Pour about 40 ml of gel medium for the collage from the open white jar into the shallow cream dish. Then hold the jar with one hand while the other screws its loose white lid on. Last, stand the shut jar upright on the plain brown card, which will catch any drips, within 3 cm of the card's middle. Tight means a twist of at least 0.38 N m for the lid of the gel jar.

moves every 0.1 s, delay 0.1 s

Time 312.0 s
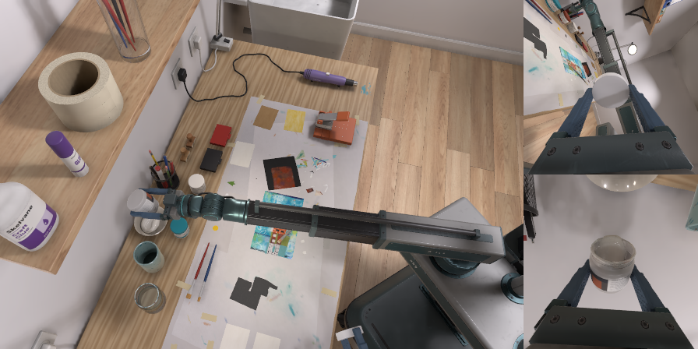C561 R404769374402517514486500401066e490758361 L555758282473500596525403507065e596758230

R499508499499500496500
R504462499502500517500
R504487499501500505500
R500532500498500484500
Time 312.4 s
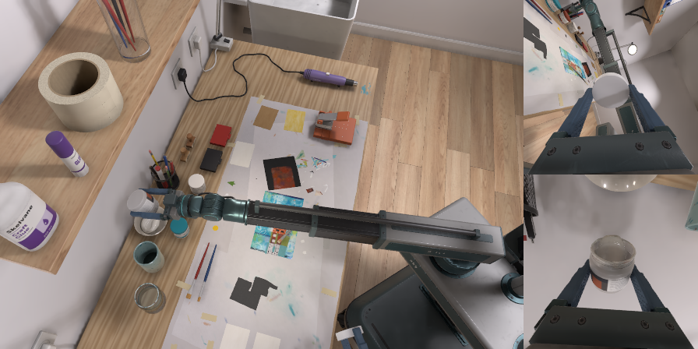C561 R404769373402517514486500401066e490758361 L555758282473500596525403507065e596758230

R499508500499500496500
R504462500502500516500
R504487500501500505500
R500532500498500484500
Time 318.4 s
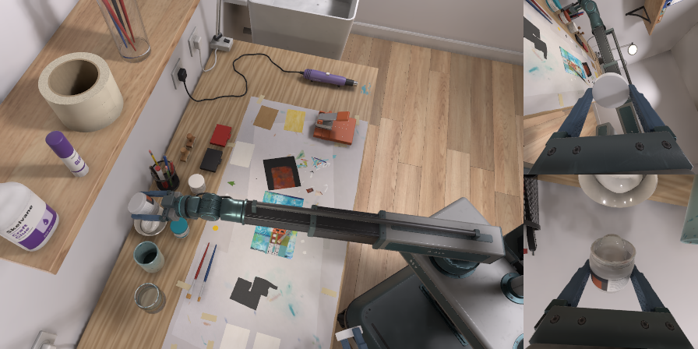C561 R403769374402517514486500401066e490758361 L554758282473500596525403507065e596758230

R499532499498500484500
R499508499500500496500
R504462500502500517500
R504486500500500505500
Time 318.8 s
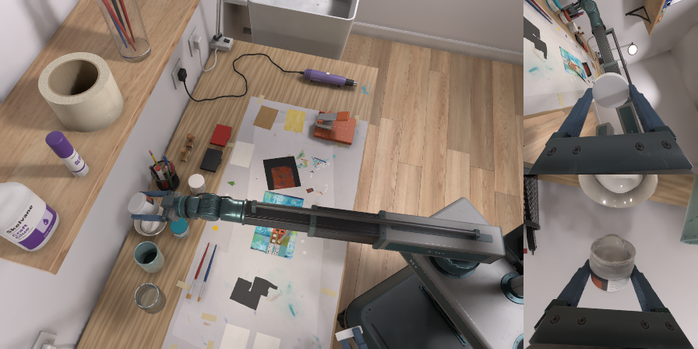C561 R403769373402517514486500401066e490758361 L554758282473500596525403507065e596758230

R500532500498500484500
R499508500500500495500
R503463500502500516500
R504487500500500505500
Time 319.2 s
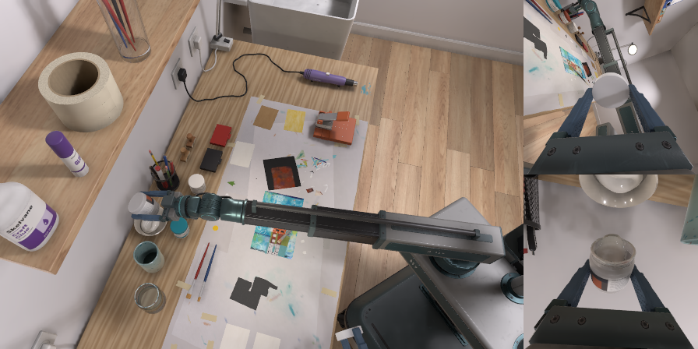C561 R403769374402517514486500401066e490758361 L554758282473500596525403507065e596758230

R500532499498500484500
R500508499500500496500
R503462500502500517500
R504486500501500505500
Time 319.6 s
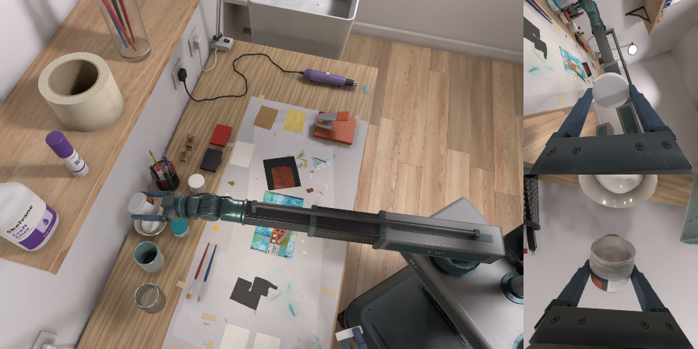C561 R403769373402517514486500401066e490758361 L554758282473500596525403507065e596758230

R500532500498500484500
R499508499499500496500
R503463500502500516500
R504487500501500505500
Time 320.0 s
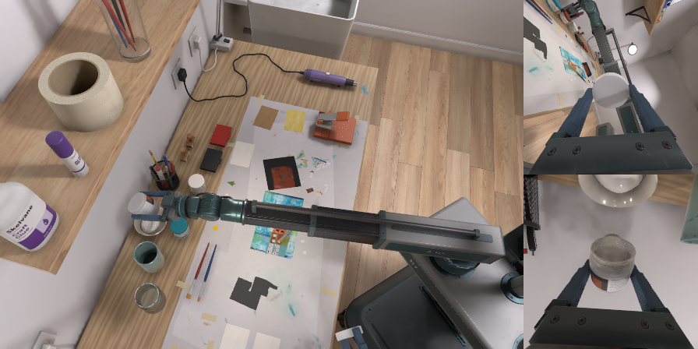C561 R403769373402517514486500401066e490758361 L554758282473500596525403507065e596758230

R500532500498500484500
R499508500499500496500
R503462499502500517500
R504486499501500505500
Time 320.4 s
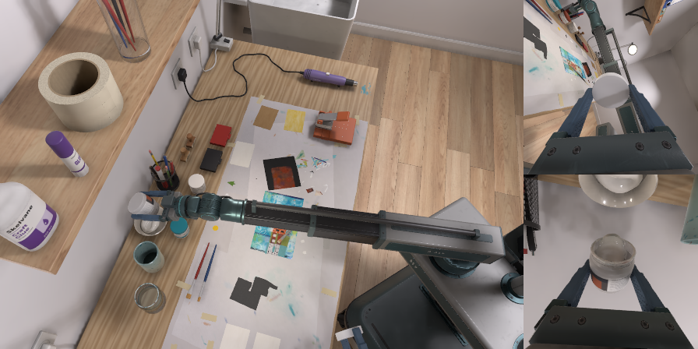C561 R403769374402517514486500401066e490758361 L554758282473500596525403507065e596758230

R500532499498500484500
R500508500499500496500
R504463500502500516500
R504487500501500505500
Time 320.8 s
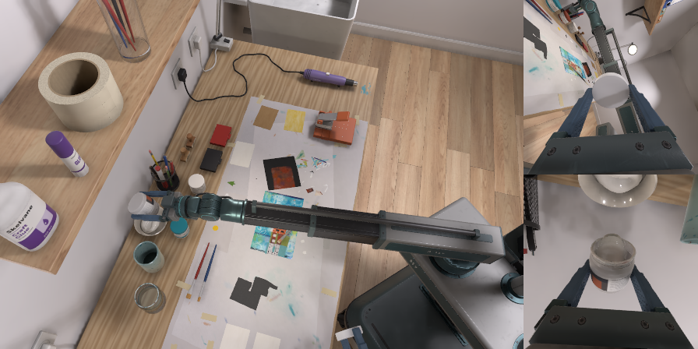C561 R403769373402517514486500401066e490758361 L554758282473500596525403507065e596758230

R500532500498500484500
R499508500500500496500
R503462500502500516500
R504487499501500505500
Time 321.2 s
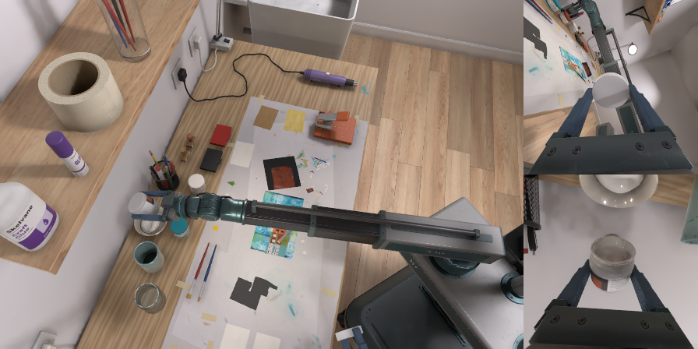C561 R403769374402517514486500401066e490758361 L554758282473500596525403507065e596758230

R500532499498500484500
R499508499499500496500
R503462500502500517500
R504486500501500505500
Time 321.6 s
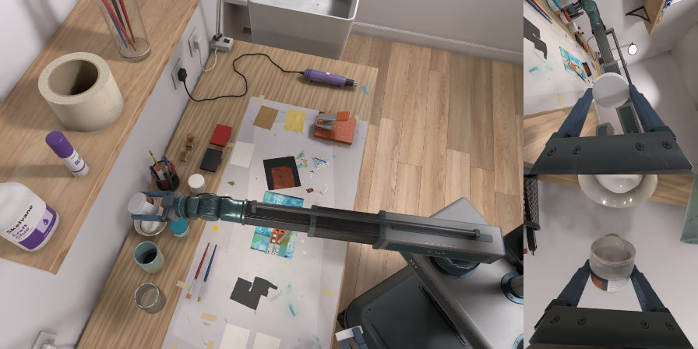C561 R403769373402517514486500401066e490758361 L554758282473500596525403507065e596758230

R500532500498500484500
R499508500499500496500
R504462500502500517500
R505481499501500508500
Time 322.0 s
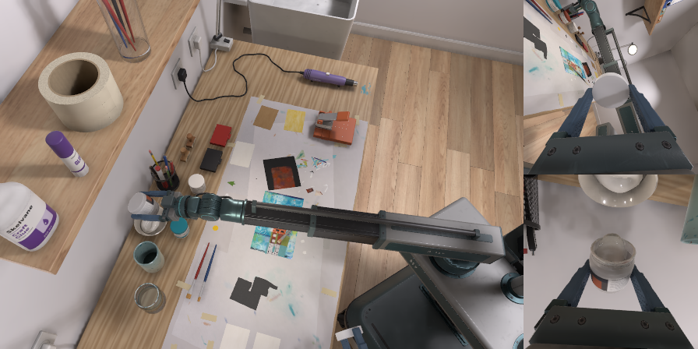C561 R403769374402517514486500401066e490758361 L554758282473500596525403507065e596758230

R501527499498500486500
R498535500498500483500
hold
R502501500
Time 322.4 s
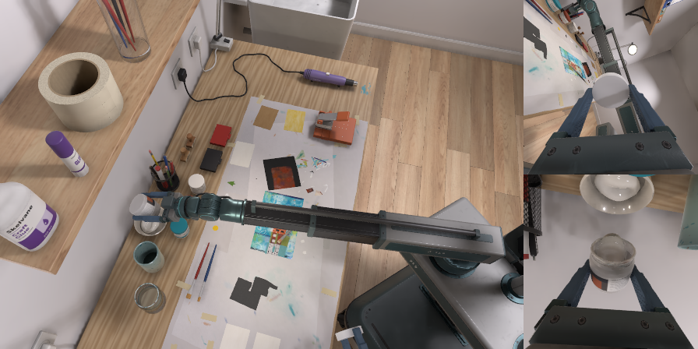C561 R403778374406531514486500401066e487758361 L554758282473500596525403507065e596758230

hold
R502498499500500500500
hold
hold
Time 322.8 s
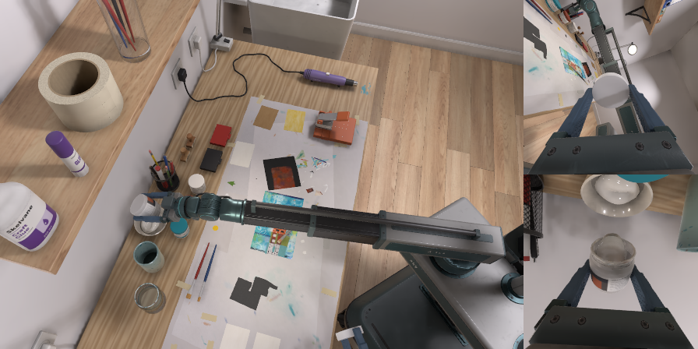C561 R403778373406531514486500401066e488758361 L554758282473500596525403507065e596758230

R501497500
hold
hold
hold
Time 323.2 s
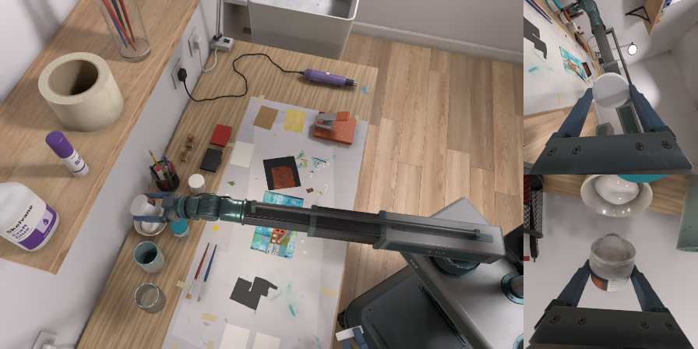C561 R403778373406531514486500401066e488758361 L554758282473500596525403507065e596758230

hold
hold
hold
R502468500502500514500
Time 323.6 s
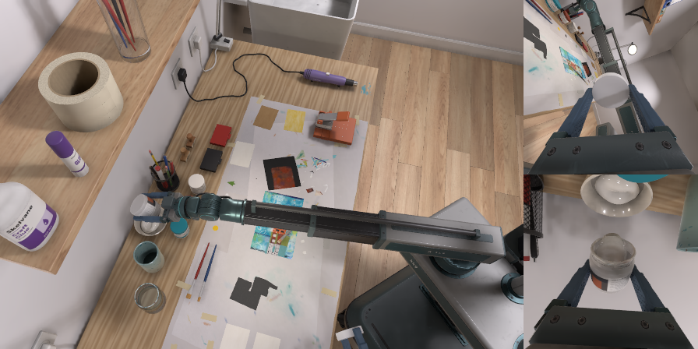C561 R403778373406531514486500401066e488758361 L554758282473500596525403507065e596758230

R503449500503500523500
R502488500501500504500
R499535500498500483500
R499509499499500495500
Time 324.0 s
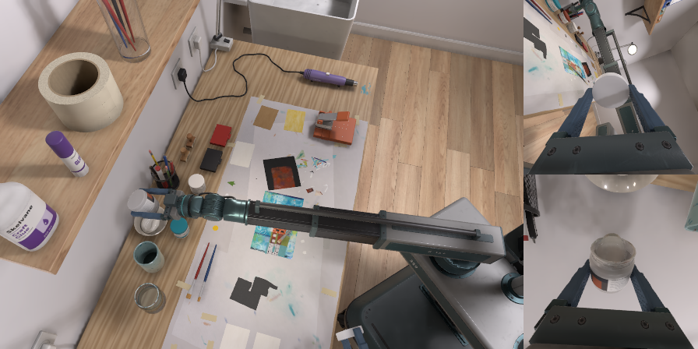C561 R403775374404526514486500401066e488758361 L554758282473500596525403507065e596758230

R504463499502500516500
R504487499501500505500
R500532500498500484500
R499508500499500496500
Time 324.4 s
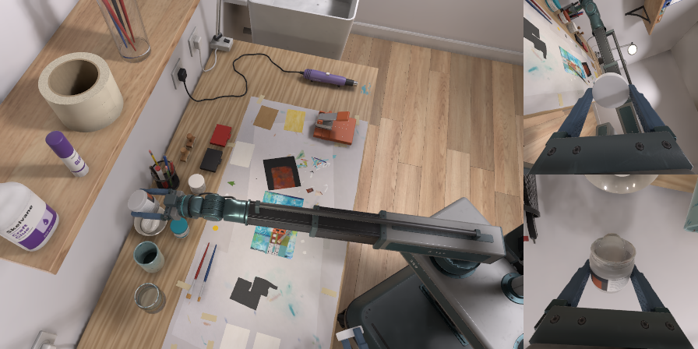C561 R403775373404526514486500401066e488758361 L555758282473500596525403507065e596758230

R503462500502500517500
R504486500501500505500
R500532500498500484500
R500508499499500496500
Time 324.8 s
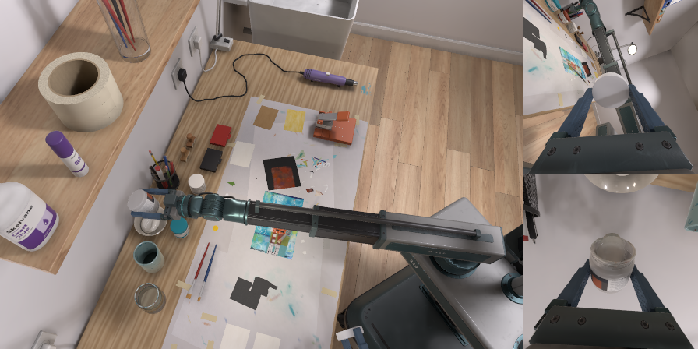C561 R403775374404526514486500401066e488758361 L555758282473500596525403507065e596758230

R503463499502500516500
R504487499501500505500
R500532500498499484500
R500508500499499496500
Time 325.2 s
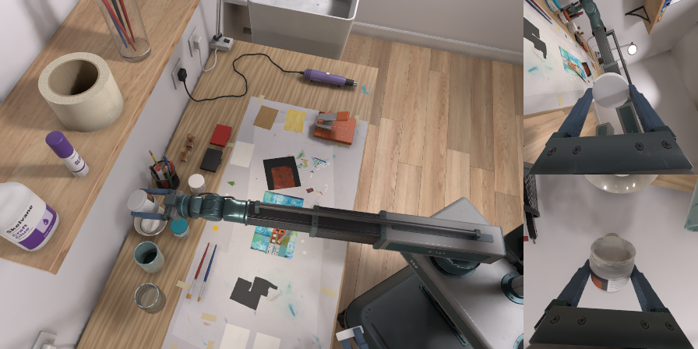C561 R403775373404526514486500401066e488758361 L555758282473500596525403507065e596758230

R503462500502500516500
R504487500501500505500
R500532499498500484500
R499508500499500496500
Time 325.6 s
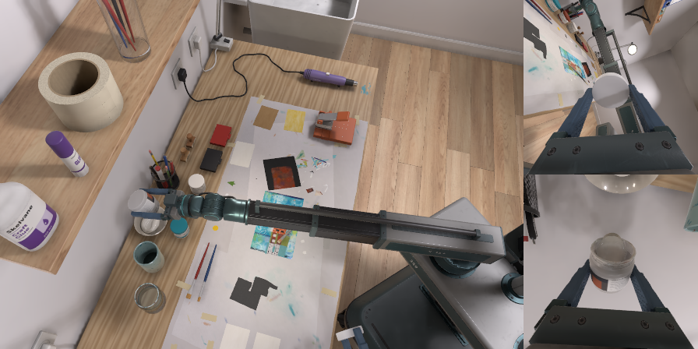C561 R403775374404526513486500401066e489758362 L555758282473500596525403507065e596758230

R503462499502500517500
R504487500501500505500
R500532500498500484500
R499508500500500496500
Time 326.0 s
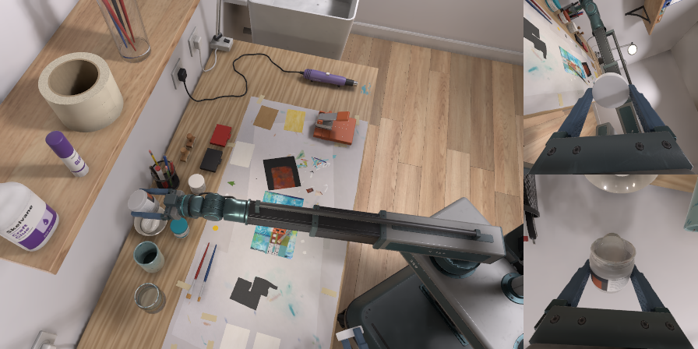C561 R403775374404526513486500401066e488758362 L555758282473500596525403507065e596758230

R503462499502500516500
R504487499501500505500
R500532500498500484500
R500508500499500496500
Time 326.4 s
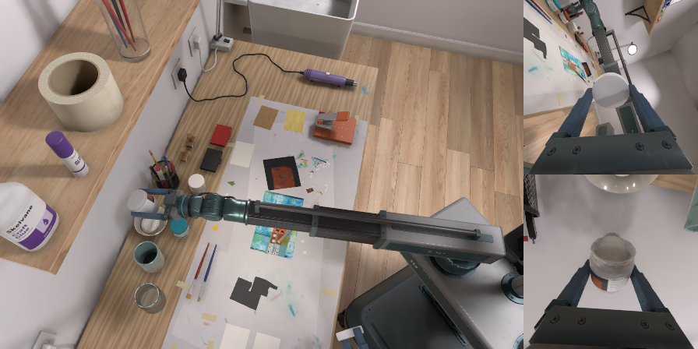C561 R403775374404526514486500401066e488758361 L555758282473500596525403507065e596758230

R503462500502500517500
R504487499501500505500
R500532499498500484500
R500508500499500496500
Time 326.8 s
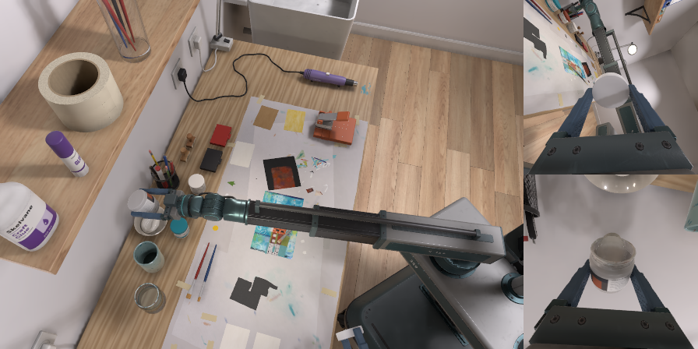C561 R403775373404526514486500401066e488758361 L555758282473500596525403507065e596758230

R503463500502500516500
R504487500501500505500
R500532499498500484500
R499508500499500496500
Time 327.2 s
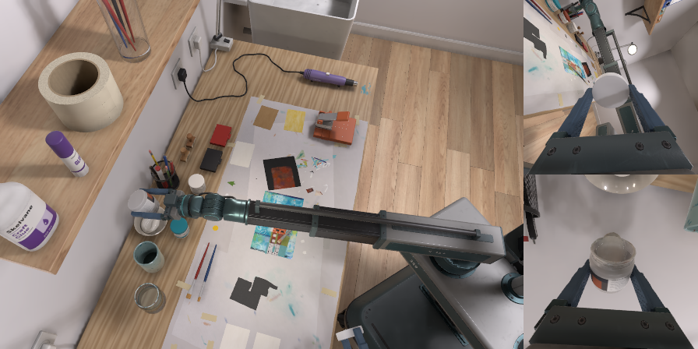C561 R403775373404526514486500401066e489758361 L555758282473500596525403507065e596758230

R503462500502500517500
R504486500501500505500
R500532499498500484500
R499508499500500495500
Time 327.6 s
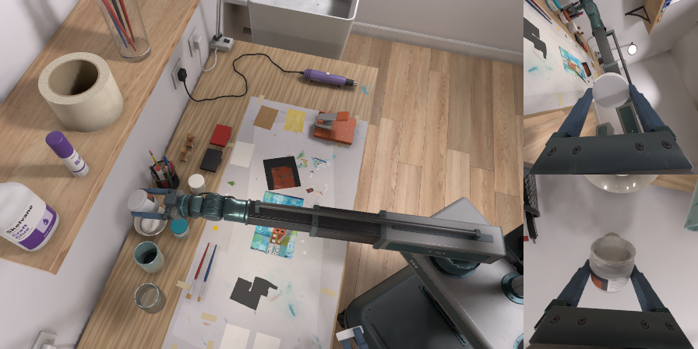C561 R403775373404526514486500401066e488758361 L555758282473500596525403507065e596758230

R503463500502500516500
R504487500500500505500
R500532500498500484500
R499507499500500496500
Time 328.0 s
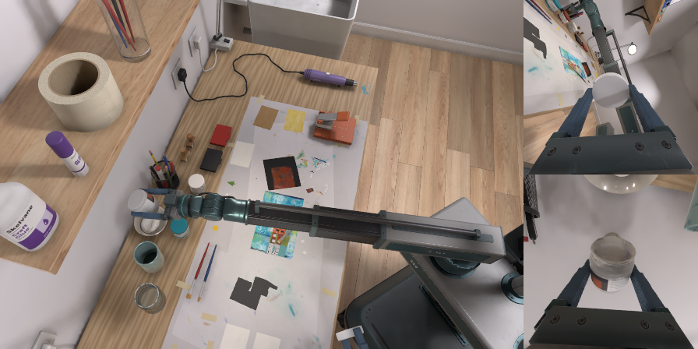C561 R403775374404526514486500401066e488758361 L555758282473500596525403507065e596758230

R503462500502500517500
R504487500500500505500
R501532500498500484500
R500508499500500496500
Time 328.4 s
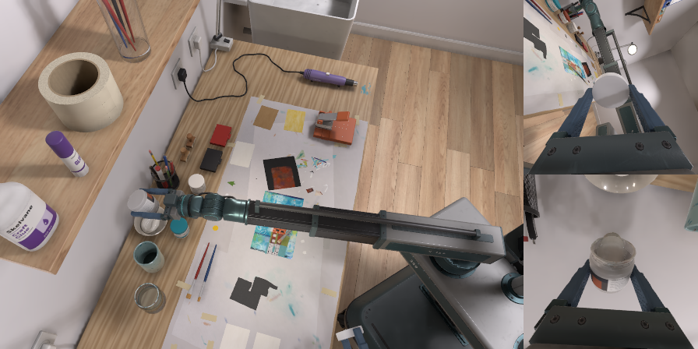C561 R403775374404526514486500401066e488758361 L555758282473500596525403507065e596758230

R503462500502500516500
R504487500501500505500
R500532500498500484500
R499508499499500496500
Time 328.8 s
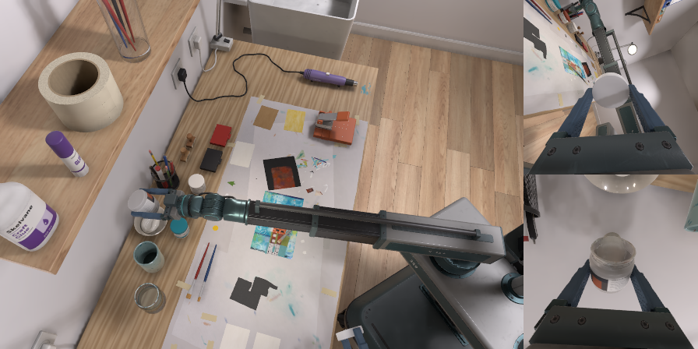C561 R403775374404526514486500401066e488758361 L555758282473500596525403507065e596758230

R503462500502500516500
R504487500501500505500
R500532500498500484500
R499508499499500496500
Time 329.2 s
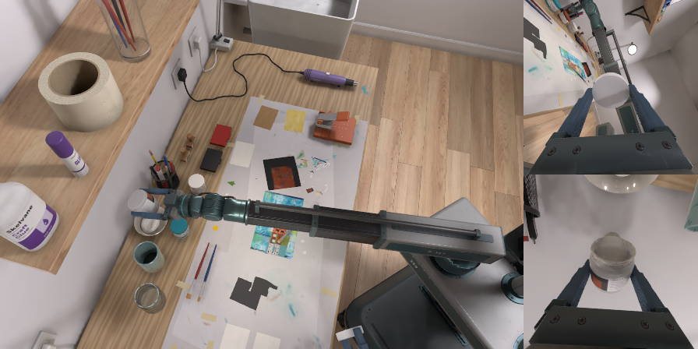C561 R403775374404526514486500401066e488758361 L555758282473500596525403507065e596758230

R504461499502500517500
R505480499501500508500
R501527500498500486500
R498535500498500483500
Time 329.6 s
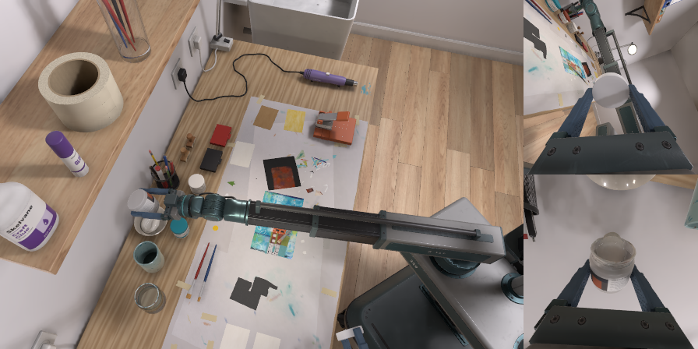C561 R403774373404524514486500401066e489758361 L555758282473500596525403507065e596758230

R500516500
R502502500500500498500
R502498500
hold
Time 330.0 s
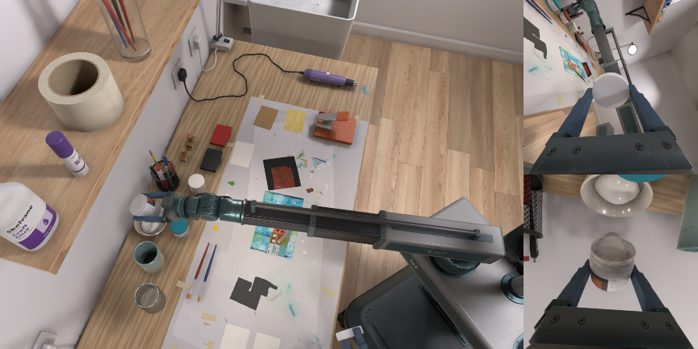C561 R403778373406531514486500401066e487758361 L554758282473500596525403507065e596758230

hold
hold
R502468499502500514500
R503448500503500523500
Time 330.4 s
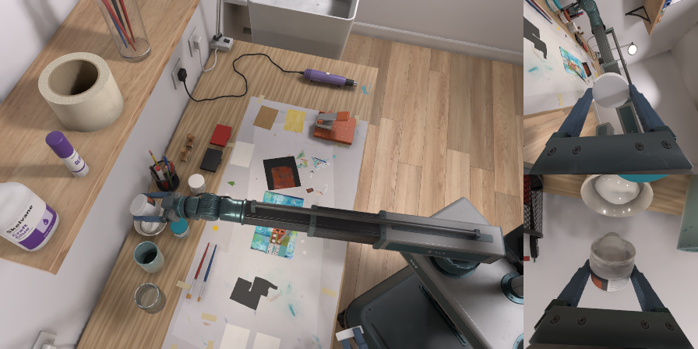C561 R403774374404525514486500401066e489758361 L554758282473500596525403507065e596758230

R503488499501500504500
R499535500498500483500
R499509499499500495500
R503463500502500516500
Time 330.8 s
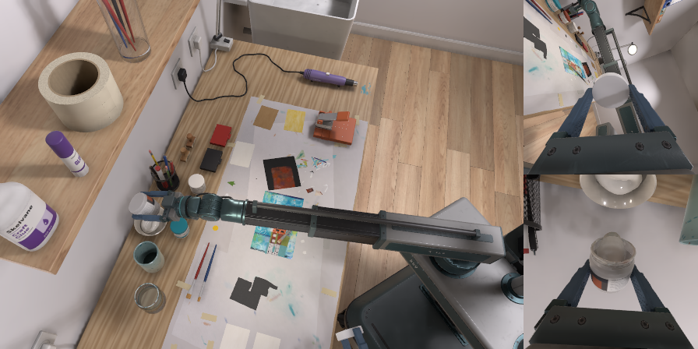C561 R402775373404525514486500401066e488758361 L554758282473500596525403507065e596758230

R505486500501500505500
R500532500498500484500
R499508500499500496500
R503462499502500516500
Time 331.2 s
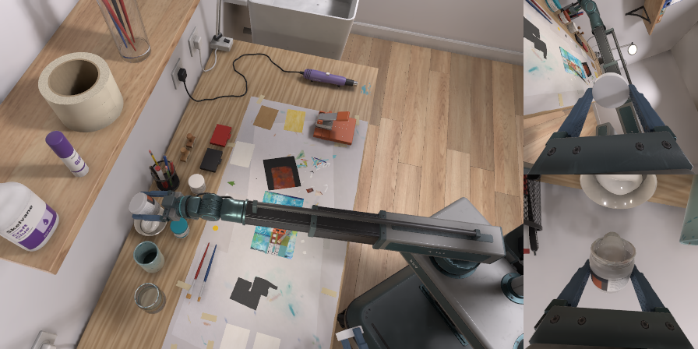C561 R402775374404525514486500401066e488758361 L554758282473500596525403507065e596758230

R505486499501500505500
R500532499498499484500
R499508500499499496500
R503463500502500516500
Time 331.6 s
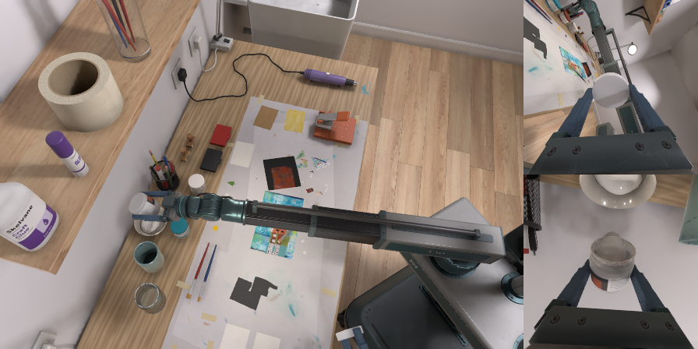C561 R402775373404525513486500401066e488758362 L554758282473500596525403507065e596758230

R504487500501501505500
R500532499498500484500
R499508500499500496500
R503462500502500517500
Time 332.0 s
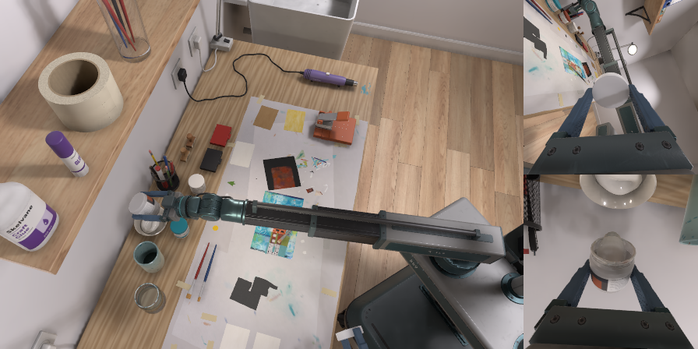C561 R403775374404525514486500401066e488758361 L554758282473500596525403507065e596758230

R504486499501500505500
R500532499498500484500
R500508499499500495500
R503463500502500516500
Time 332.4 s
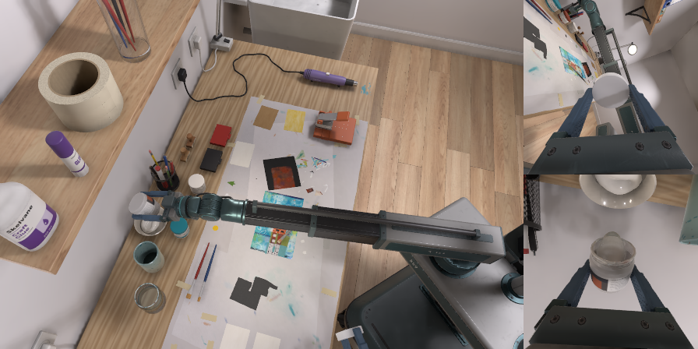C561 R403775373404525514486500401066e488758361 L554758282473500596525403507065e596758230

R504487500501500505500
R500532500498500484500
R500508500499500496500
R503462500502500517500
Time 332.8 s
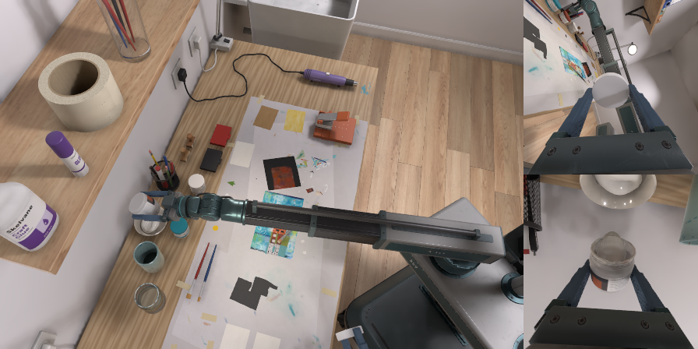C561 R403775374404526514486500401066e488758361 L554758282473500596525403507065e596758230

R504486500501500505500
R500532499498500484500
R499508499500500496500
R503463499502500516500
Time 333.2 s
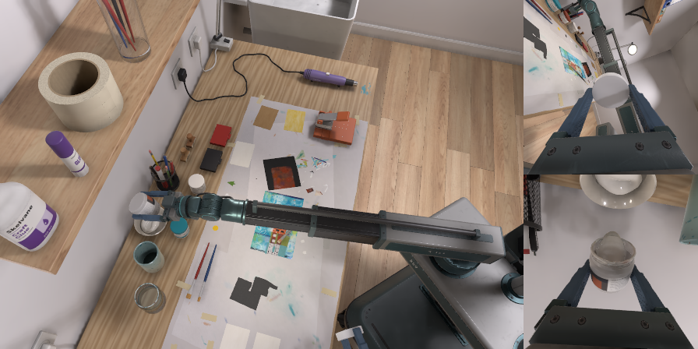C561 R403775373404525514486500401066e488758361 L554758282473500596525403507065e596758230

R504487500501500505500
R500532500498499484500
R499508500499499496500
R503462500502500517500
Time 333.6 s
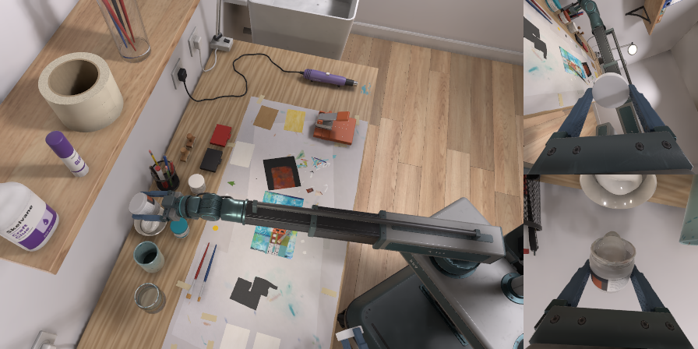C561 R403775374404525513486500401066e488758362 L554758282473500596525403507065e596758230

R504486500501501505500
R500532499498500484500
R499508499499500496500
R503463500502500516500
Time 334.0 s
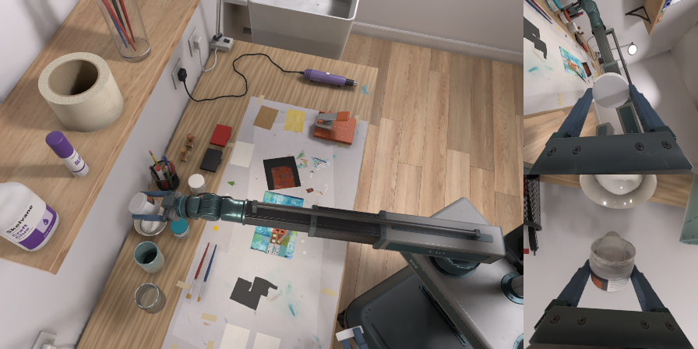C561 R402775374404525514486500401066e488758361 L554758282473500596525403507065e596758230

R504487499501500505500
R500532500498500484500
R500508499499500496500
R504462500502500516500
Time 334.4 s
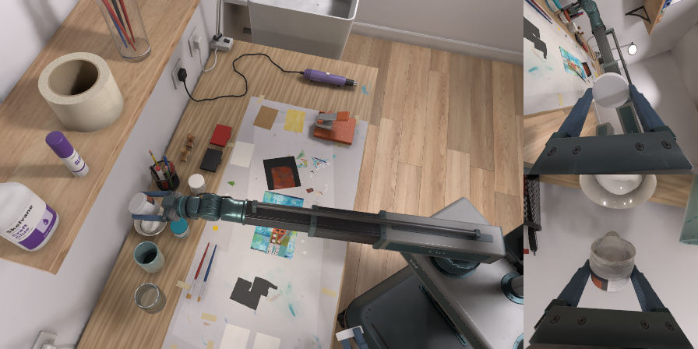C561 R403775374404525514486500401066e488758361 L554758282473500596525403507065e596758230

R504486499501500505500
R500532500498500484500
R499508500500500496500
R503463500502500516500
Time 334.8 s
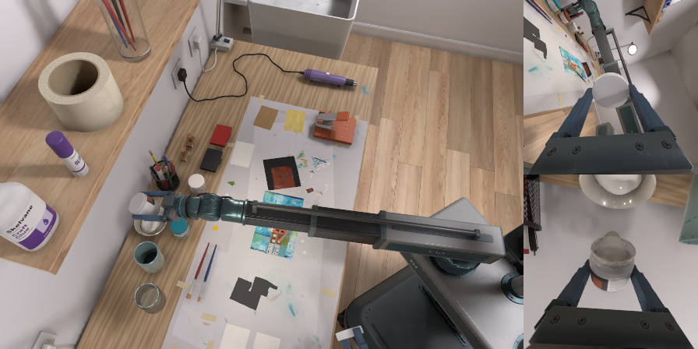C561 R403775374404525514486500401066e488758361 L554758282473500596525403507065e596758230

R504487499501500505500
R500532500498500484500
R499508500499500496500
R503462500502500517500
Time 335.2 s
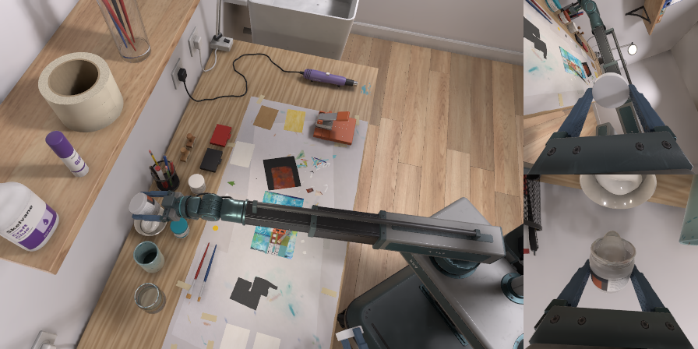C561 R403775374404525514486500401066e488758361 L554758282473500596525403507065e596758230

R504486499501500505500
R500532499498499484500
R499508499499500495500
R503463500502500516500
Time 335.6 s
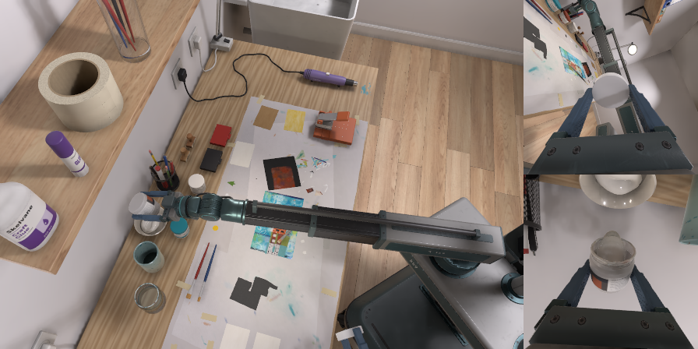C561 R402775374404525514486500401066e488758361 L554758282473500596525403507065e596758230

R504487499501500505500
R500532500498500484500
R500508500499500496500
R504461500502500517500
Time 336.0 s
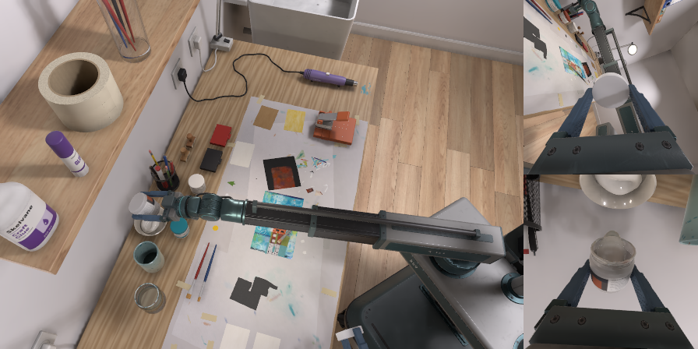C561 R403775373404526514486500401066e488758361 L554758282473500596525403507065e596758230

R505480500501500508500
R500527499498500486500
R498535499498500483500
hold
